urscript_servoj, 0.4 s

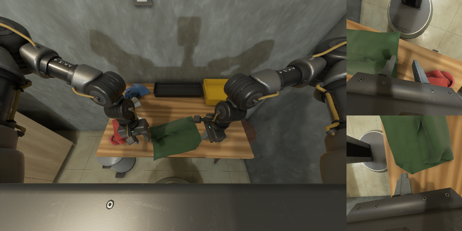R joints 95 30 -108 138 -65 -11 96, 357 -144 89, 0 20 -98, 99 15 4, 0. L joints 103 26 -119 135 -54 -3 18, 342 144 86, -13 -17 -98, -10 98 -16, 45. Torso joints 718. Base. Head 0 55. Camera 122 0 603, 57 0 -82, 0 -100 0
servoj([1.6657, 0.5156, -1.8786, 2.4084, -1.1341, -0.1952, 1.6725]) # right
rq_move(255) # right
servoj([1.7924, 0.4499, -2.0804, 2.3480, -0.9355, -0.0458, 0.3142]) # left
rq_move(151) # left
set_torso([0.718])
set_base([0.000, 0.000, 0.0000])
set_head([0.0005, 0.9607])

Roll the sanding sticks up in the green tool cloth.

servoj([1.6522, 0.3399, -1.9007, 2.3448, -1.1897, -0.1949, 1.7559]) # right
rq_move(162) # right
servoj([1.8096, 0.2967, -2.0616, 2.2071, -0.9635, -0.0043, 0.4376]) # left
rq_move(46) # left
set_torso([0.715])
set_base([0.000, 0.000, 0.0001])
